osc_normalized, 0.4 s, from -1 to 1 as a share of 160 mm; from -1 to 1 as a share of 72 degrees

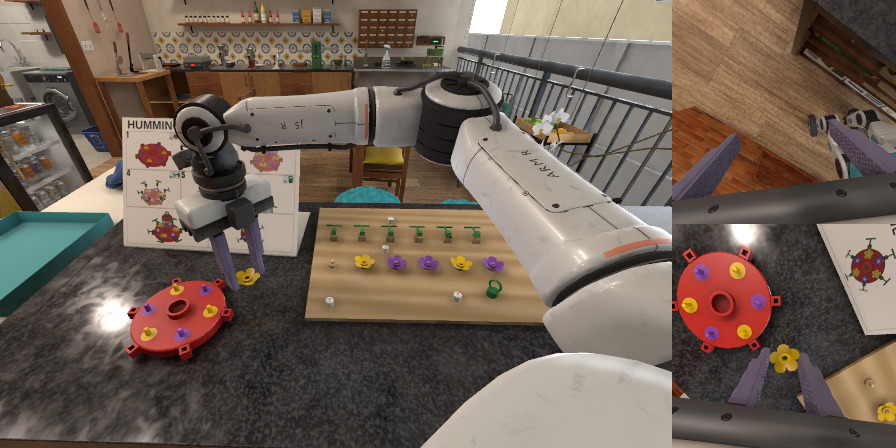R 523 -175 79, 0 -1 -100, 12 -99 1, 41. L 352 408 278, 0 0 -100, 0 -100 0, 128. Base. Head -40 34. Camera 137 -57 438, 63 -53 -56, -65 -76 0

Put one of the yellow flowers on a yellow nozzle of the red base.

[0.057, 0.403, -0.012, 0.001, 0.001, 0.064, 0.42, 0.000, 0.000, 0.000, 0.000, 0.000, 0.000, -1.00, 0.000, 0.000, 0.000, 0.000, 0.000]
